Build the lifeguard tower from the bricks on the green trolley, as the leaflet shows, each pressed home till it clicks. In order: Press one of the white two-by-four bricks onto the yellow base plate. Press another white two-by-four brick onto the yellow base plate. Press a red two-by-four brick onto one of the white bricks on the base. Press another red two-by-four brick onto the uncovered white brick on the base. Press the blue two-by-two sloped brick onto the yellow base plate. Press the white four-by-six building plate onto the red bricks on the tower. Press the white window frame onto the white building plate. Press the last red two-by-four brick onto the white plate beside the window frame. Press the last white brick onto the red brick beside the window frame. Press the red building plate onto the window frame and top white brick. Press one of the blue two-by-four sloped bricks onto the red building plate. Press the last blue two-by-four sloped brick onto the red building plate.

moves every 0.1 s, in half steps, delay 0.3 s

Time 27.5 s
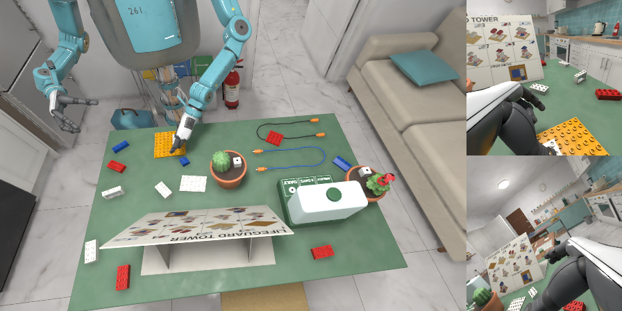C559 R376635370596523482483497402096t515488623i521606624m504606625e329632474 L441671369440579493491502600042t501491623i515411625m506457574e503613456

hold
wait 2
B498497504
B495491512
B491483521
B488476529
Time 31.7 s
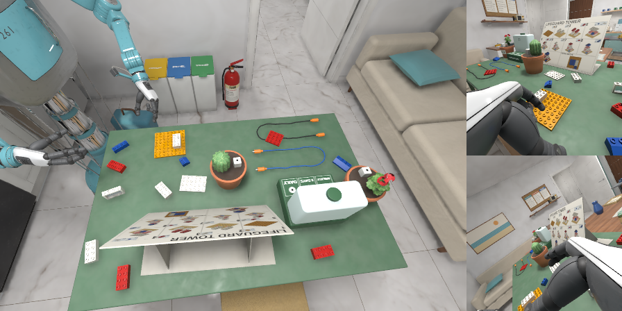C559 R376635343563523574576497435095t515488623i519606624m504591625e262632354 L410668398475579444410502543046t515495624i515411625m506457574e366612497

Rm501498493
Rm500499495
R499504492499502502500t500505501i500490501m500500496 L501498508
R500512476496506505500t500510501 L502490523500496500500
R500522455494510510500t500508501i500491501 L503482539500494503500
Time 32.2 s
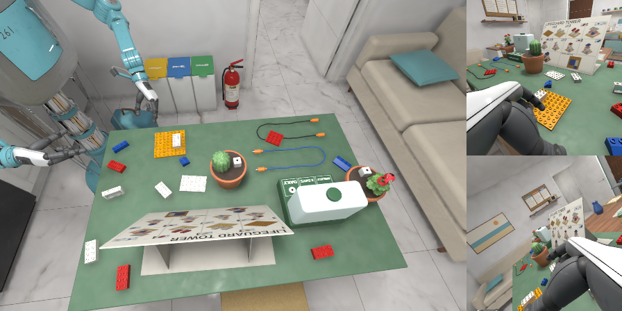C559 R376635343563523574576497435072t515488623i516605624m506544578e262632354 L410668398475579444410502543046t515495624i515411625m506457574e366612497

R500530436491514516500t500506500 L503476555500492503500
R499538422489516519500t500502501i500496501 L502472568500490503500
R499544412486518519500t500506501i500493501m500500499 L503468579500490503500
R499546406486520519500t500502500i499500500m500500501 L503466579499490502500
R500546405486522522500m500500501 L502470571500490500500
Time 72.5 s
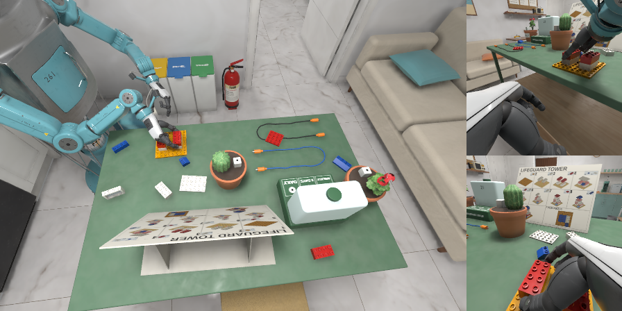C559 R441679377563578507514498401042t521507624i518585626m506545563e345666368 L412694428482579441404500529046t515495624i515411625m506457574e352661522

R500472500t496499500i498501500m500500506e510492498
R500470500m500501505
R500474500
R500486500
hold
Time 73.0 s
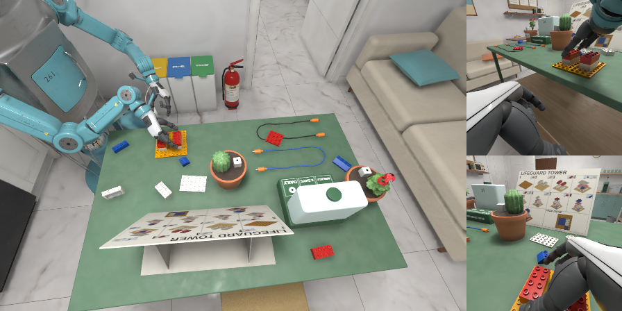C559 R441675377563578507514498401053t517500624i516593626m506542571e346664367 L412694428482579441404500529046t515495624i515411625m506457574e352661522

hold
hold
R501494493499496504500t500505500i500496500
R504488483499490510500t500511500i500490500
R508488470497486516500t500511500i500490500
R509492463496482520500t500511500i500490500
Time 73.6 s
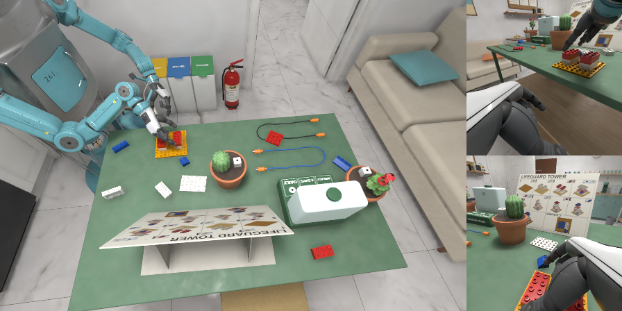C559 R441671377563578507514498401053t515501624i515593626m506543574e348663368 L412694428482579441404500529046t515495624i515411625m506457574e352661522

R511496457495478524500t500502500i500499500
R512496452493476526500t500506500i500495500m500500498
R512498452491476526500t500501500m500500501
R511498454489476525500t500503500m500500501
R511496454488474524500t500503499i500496499m500500501
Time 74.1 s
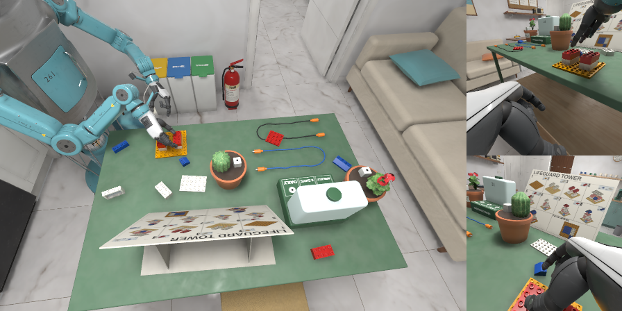C559 R442669370549586512528498404034t515513625i515581626m506543574e351660361 L412694428482579441404500529046t515495624i515411625m506457574e352661522

R511496454486476522500t500501500i500500499
R510498458487478521500i500501500
R509500465487482518500
R507500474490486512500
R504500483493490508500e507484482
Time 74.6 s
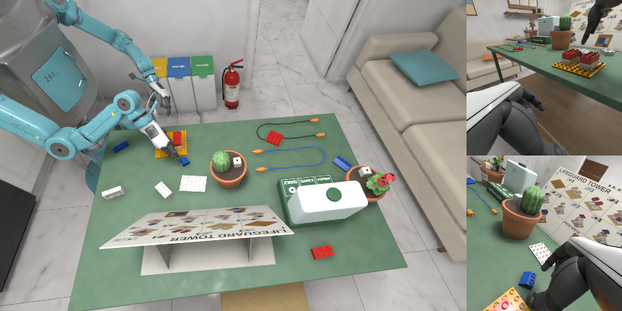C559 R444669357525596511549497413028t515517624i515576625m506544574e356653352 L412694428482579441404500529046t515495624i515411625m506457574e352661522

R504500490496494505500e505490488
hold
hold
hold
hold
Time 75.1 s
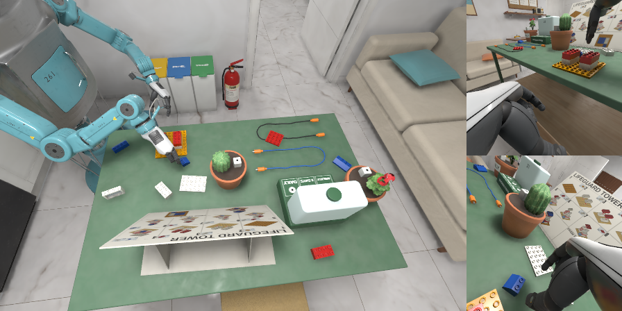C559 R445669350513599505559496420030t515516625i515578626m506544574e358648348 L412694428482579441404500529046t515495624i515411625m506457574e352661522

R505512504t500505500i500495500
R511526509
R516538512t500502500i500498500
R518544513t500502500i500498500
R516544512t500506499i500493499m500500499
R512540508t500502500i500497500m499500500
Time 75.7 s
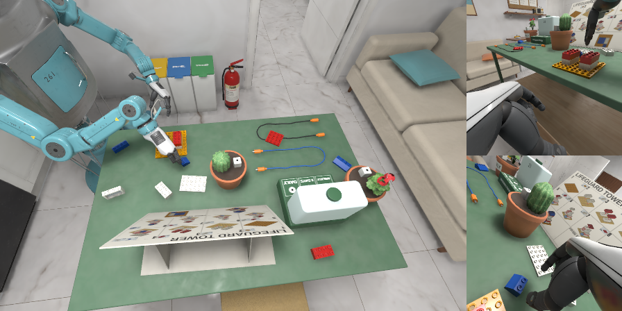C559 R447671351513599505559496420025t515519625i515575626m506544574e359649349 L412694428482579441404500529046t515495624i515411625m506457574e352661522

R507530504t499500500i499500500m500500501
R503520503t500498500i500503500m500500501
hold
Rt500499500
hold
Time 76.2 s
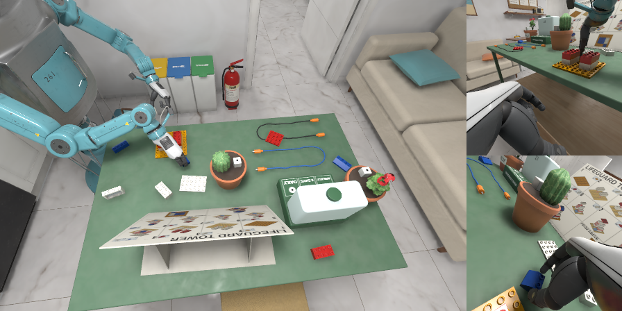C559 R450682354513599505559496420020t515522624i515571625m506543574e359650353 L412694428482579441404500529046t515495624i515411625m506457574e352661522

hold
Rt500506500i500495500
Rt500512500i500490500
Ri500489500
Rt500502499i500498499
Rt501506498i501494498m500500497
Rt501510497i501490497
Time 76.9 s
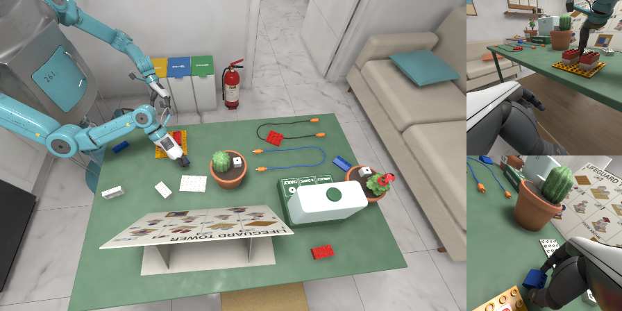C559 R450683354513599505559496420016t515525624i515569625m506543574e359650353 L412694428482579441404500529046t515495624i515411625m506457574e352661522

Rt501511497m500500497
Rt501512497i501488497m500500497
Rm500500497
Rm500500497
Rm500500497
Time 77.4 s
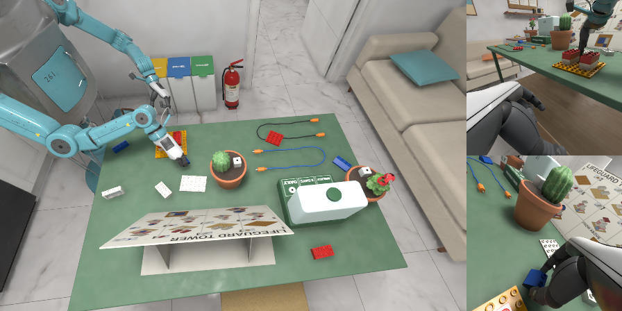C559 R450683354513599505559496420014t515526624i515568625m506543572e359650353 L412694428482579441404500529046t515495624i515411625m506457574e352661522

hold
Rm500500497
R500498500
R499482502m500500497
R496462505502496501500
R490446515502488501500
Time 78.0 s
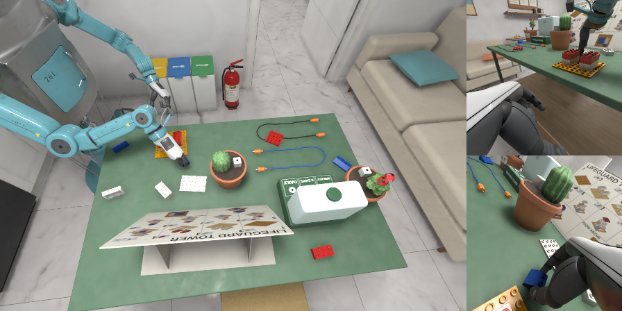C559 R450683354513599505559496420014t515527624i515568625m506544566e359650353 L412694428482579441404500529046t515495624i515411625m506457574e352661522

R482440527503478503500m500501499
R476442534503470503500
R473450537503466503500e494498479
R470462540503466503500e493500481
R472470542502464501500
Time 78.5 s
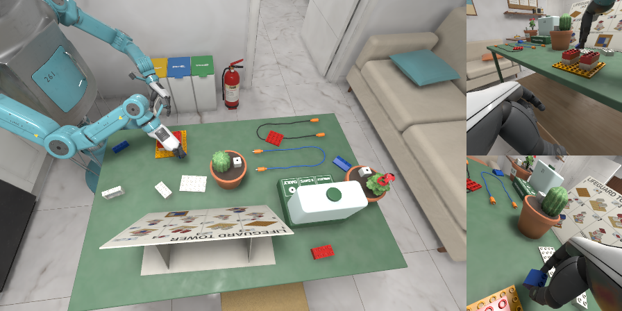C559 R447671358511599508568498427014t515527624i515568625m507544563e359649352 L412694428482579441404500529046t515495624i515411625m506457574e352661522

R471478543500464503500
R471484543500466503500
R472492542500466500500
R470498540500464500500
R470504540502464501500
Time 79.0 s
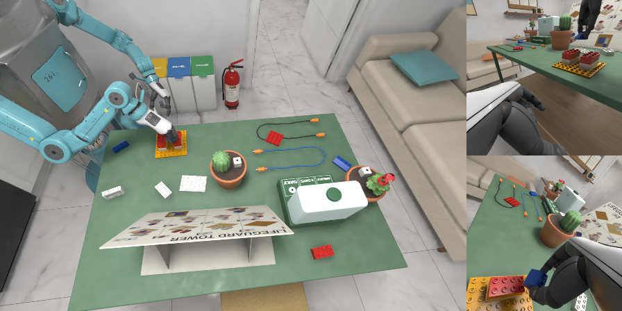C559 R440662369507599512588500452015t515527624i515568625m506545563e357650347 L412694428482579441404500529046t515495624i515411625m506457574e352661522

R472508542502466501500
R473514543501466498500
R471522543501466498500
R470532540500466497500t499511497i502488497
R471542536500466497500
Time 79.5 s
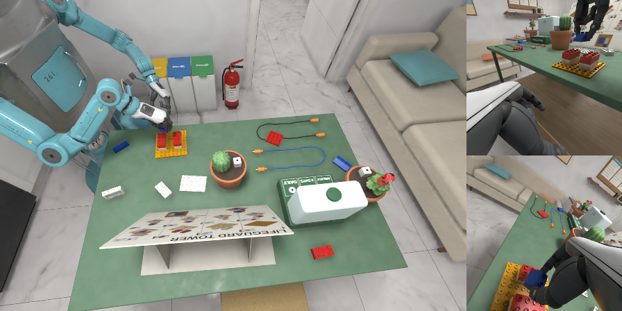C559 R432663380503599514598500482015t515527624i515568625m506545563e354653346 L412694428482579441404500529046t515495624i515411625m506457574e352661522

R478552523501472496500
R486554507503480497500
R494542495501490498500
R501526490
R501514493t502511497
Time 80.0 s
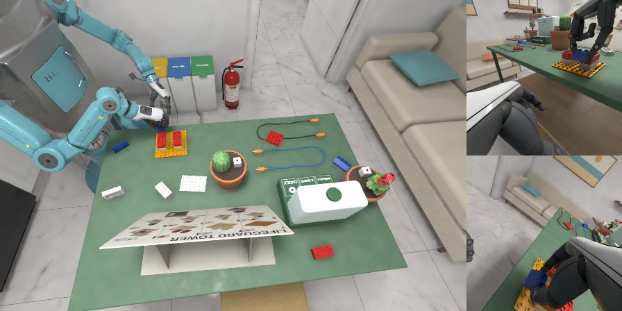C559 R425673389502599514599497511015t513527624i515568625m506545563e346659344 L412694428482579441404500529046t515495624i515411625m506457574e352661522

hold
hold
hold
R503502497500502500500
R504504493500504500500
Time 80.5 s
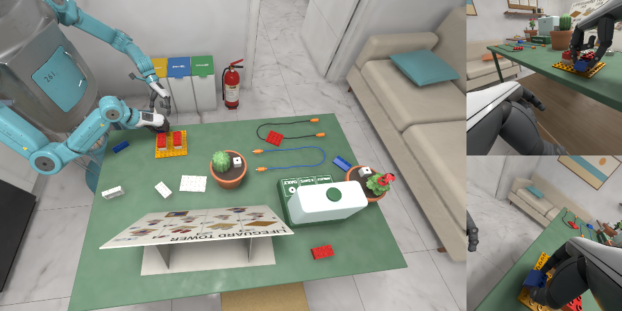C559 R425678387502599514599496514015t514527624i515568625m506545563e343661342 L412694428482579441404500529046t515495624i515411625m506457574e352661522

R504506493
R502506494500502500500
R500508497500502500500
R498508499
R500510500
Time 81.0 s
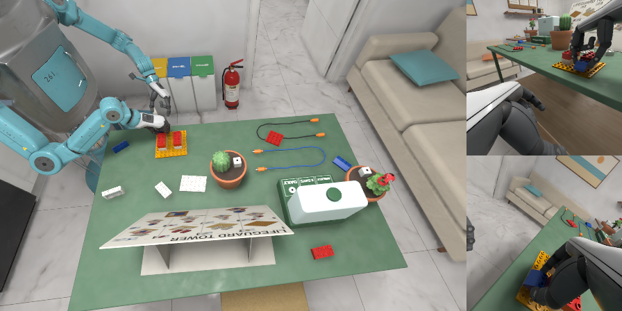C559 R425679386502599514599496512015t514527624i515568625m506545563e343661342 L412694428482579441404500529046t515495624i515411625m506457574e352661522

R500510500
R500508500
hold
hold
Rt503521494i503481494m500500501
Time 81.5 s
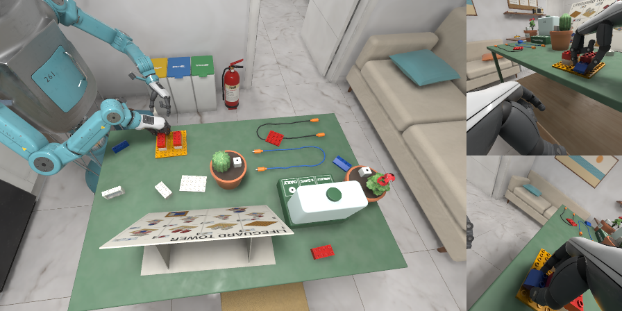C559 R425681386503599515599496511015t514526624i515568625m506545563e342661342 L412694428482579441404500529046t515495624i515411625m506457574e352661522

R500508500t504532488i505470488
R500510500t505535486i506467486
R500512500m500500499
R500516500
R500518500
R500518500
R500520500
hold
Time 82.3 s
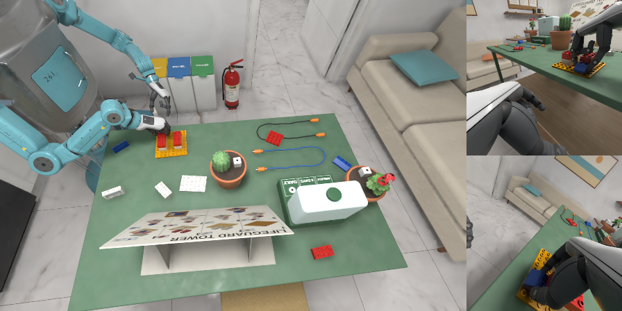C559 R425681386503599515599496511014t514527624i515567625m507545563e341662342 L411694428482579441404500529046t515495624i515411625m506457574e352661522

R498522499
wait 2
R502524501499500510500
R502526504498500514500
R501526508
R499528510500500503500
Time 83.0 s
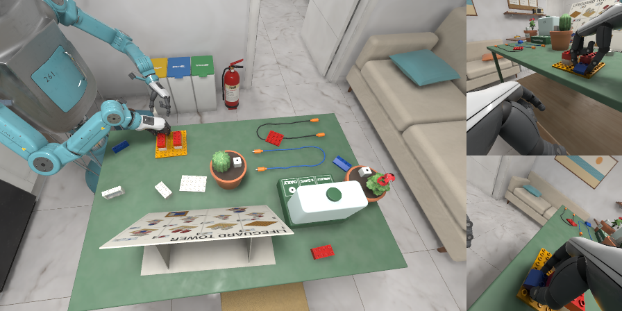C559 R425682386503599515599495511014t514527624i515566625m506545562e341662342 L411694428482579441404500529046t515495624i515411625m506457574e352661522

R498528509502500491500
R495528509503500484500
hold
hold
hold
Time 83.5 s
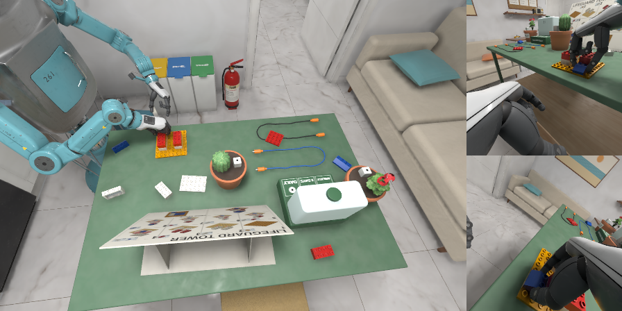C559 R425682386504599514599494511014t513526624i515566624m506545563e342661343 L411693428482579441404500529046t515495624i515411625m506457574e352661522

R499522504t503518495i503483495 L503486500
R500516503502498504500t501500500i500500501 L503468500
R500510500500500506500t500499500i500501500 L504448501
R500506500500500506500t500498500i500501500 L503434500
R500502497t500498500i500501499 L500422500
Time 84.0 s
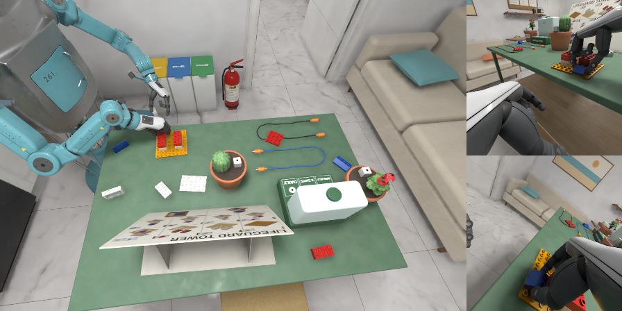C559 R425682386506599515599493511014t513527623i515567625m506545563e340663342 L411691428482579441404500529046t515495624i515411625m506457574e352661522

R500500497500500503500t500498500i500502500 L500418500
R500492500t501491500i500509500m500499505 L500426500
R499482504t502492501 L501438498
R498468509t502494501i500505500m500498508 L501454498
R492456509i501501500m500500506 L498470499500500500500
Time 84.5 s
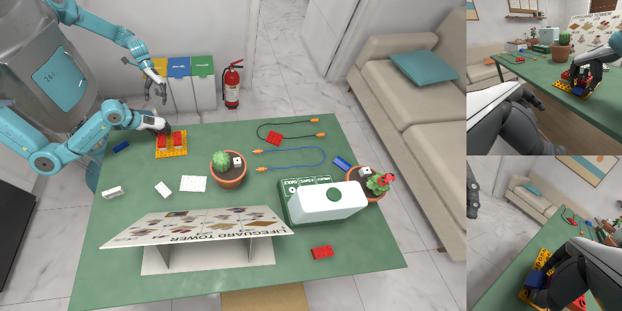C559 R425681386502599514599497511019t512524623i514570625m506545563e342662342 L412673428482579441404500529046t515495624i515411625m506457574e358657523

R475448502500500503500m500500506 L500486500
R456448493499500504500
R442456487
R438468486500500500500
R447478488
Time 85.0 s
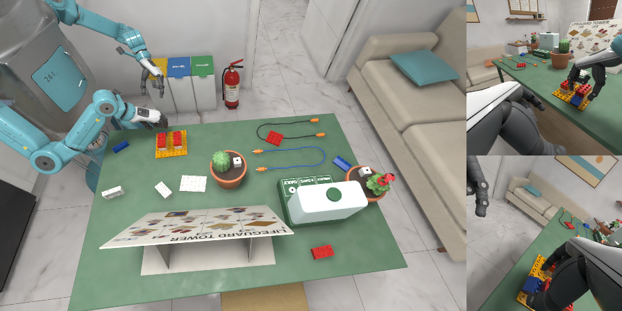C559 R421671387501599515599497511029t514516624i515577625m506543573e344660342 L412664428482579441404500529046t515495624i515411625m506457574e362654522

R458484490501500498500e481500476
R477492496 L500500500
hold
hold
R500500500
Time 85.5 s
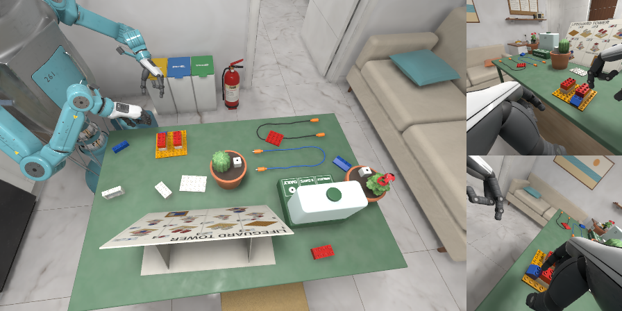C559 R408664384502599515599496511029t514516624i515577625m506543574e339660336 L412664428482579441404500529046t515495624i515411625m506457574e362654522

hold
B502504497
B507513488
B514526477
B521538466
B525545459
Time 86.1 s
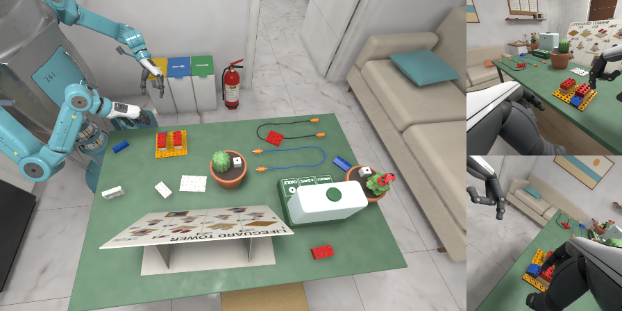C559 R408663384502599515599496510029t514516624i515577625m506543574e339660336 L412663428482579441404500529046t515495624i515411625m506457574e362654523

B527548457
B526547458
B523541463
B518531471
B511519482
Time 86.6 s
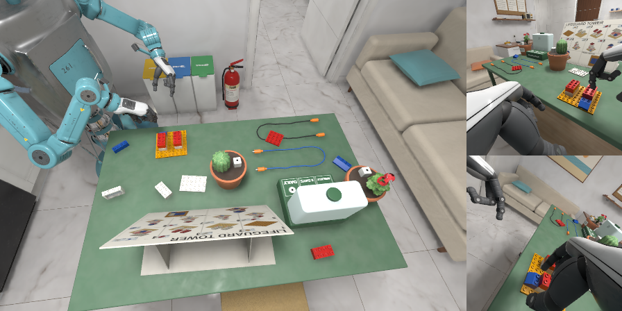C559 R415664389504599515600496497029t514516624i515577625m506543574e340660349 L425664431475579444409500541046t515495624i515411625m506457574e388654531

hold
hold
B499499500
B501502498
B502504497
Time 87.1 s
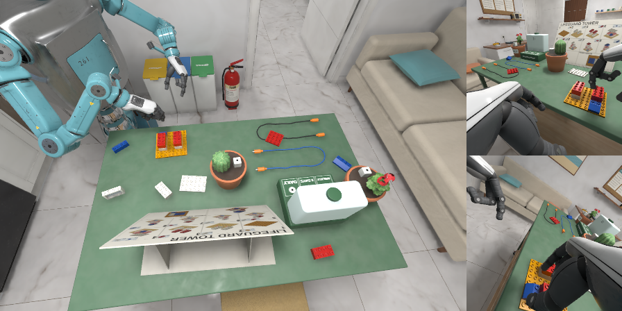C559 R421664391505599514599497488029t514516624i515577625m506543574e343660359 L435664433469579446413500550046t515495624i515411625m506457574e407654536

B502504497
B502505496
B503506495
B503506494
B504506494
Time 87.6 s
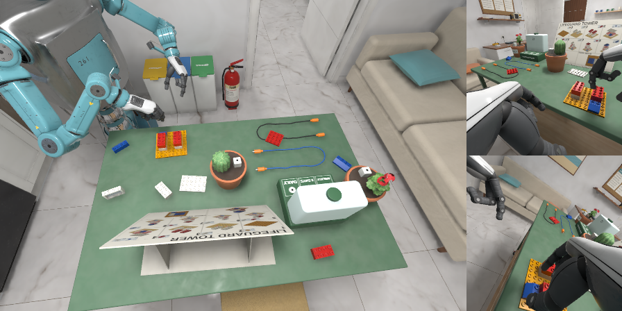C559 R421664391505599514599497487029t514516624i515577625m506543574e343660359 L435664433469579447414500550046t515495624i515411625m506457574e409654536

B504507494
B504508494
B504508493
B504508492
B504509492
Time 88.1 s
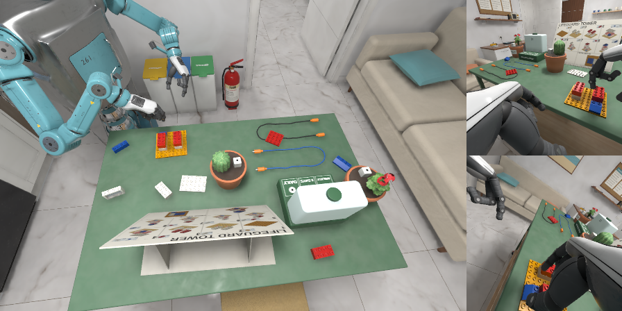C559 R422664391506599514599497485029t514516624i515577625m506543574e343660361 L437664432468579447415500552046t515495624i515411625m506457574e413654536

B505509492
B505509492
B505509492
B505509492
B505510491
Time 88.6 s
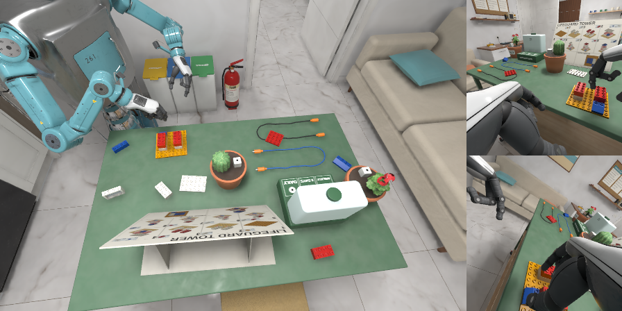C559 R424664392506599514598497482029t514516624i515577625m506543574e344660364 L440664433467579448416500554046t515495624i515411625m506457574e419654537

B505510491
B505509492
B504508493
B504508493
B504508492
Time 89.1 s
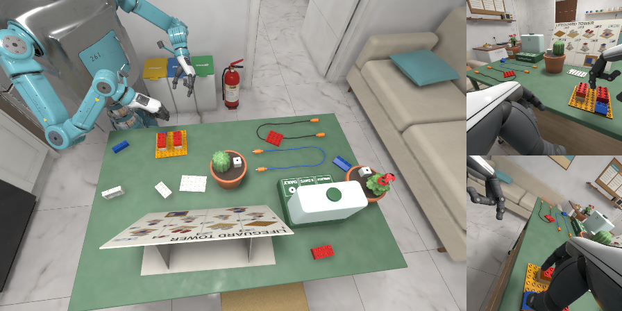C559 R426664393506599514598497479029t514516624i515577625m506543574e345660367 L443664433465579449418500557046t515495624i515411625m506457574e425654538

B504508493
B504508494
B504507494
B503506494
B503505495
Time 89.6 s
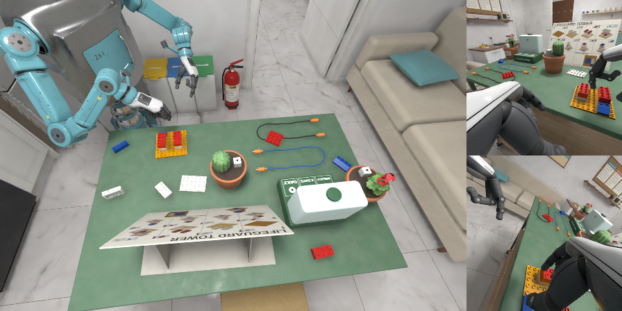C559 R428664393507599513597497476029t514516624i515577625m506543574e346660370 L446664433463579450420500559046t515495624i515411625m506457574e431654538

B502504496
B502504497
B502503497
B501503498
B501502499
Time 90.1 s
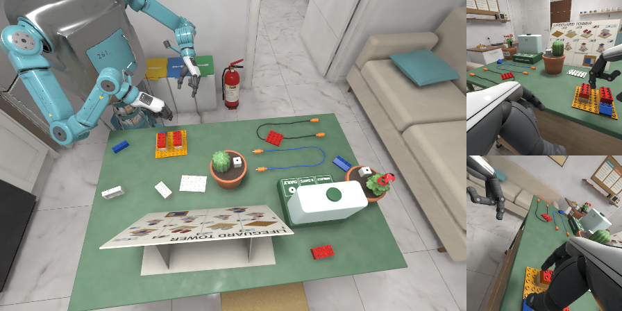C559 R429664393507599513597497475029t514516624i515577625m506543574e347660372 L448664433462579451421500561046t515495624i515411625m506457574e435654539

hold
hold
hold
hold
hold
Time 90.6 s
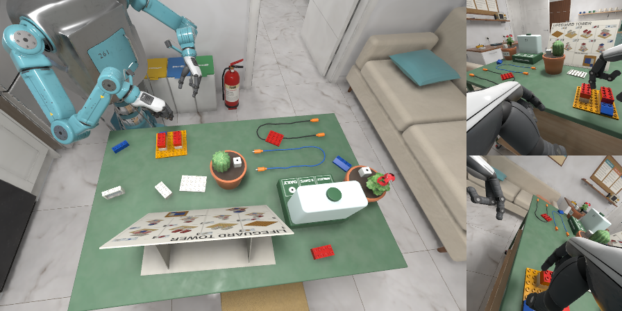C559 R430664394507599513596497474029t514516624i515577625m506543574e348660373 L449664433462579451421500562046t515495624i515411625m506457574e437654539

hold
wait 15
B502500499
B510502492
B525504480
B540506468
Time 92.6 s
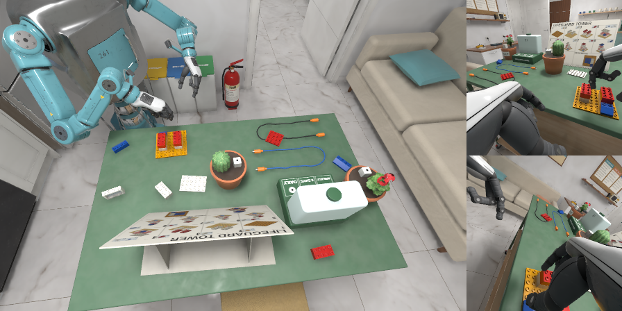C559 R430664393507599513596497474029t514516624i515577625m506543574e348660373 L449664433462579451421500562046t515495624i515411625m506457574e437654539

B549508462
B549508461
B542507467
B529505477
B513502489
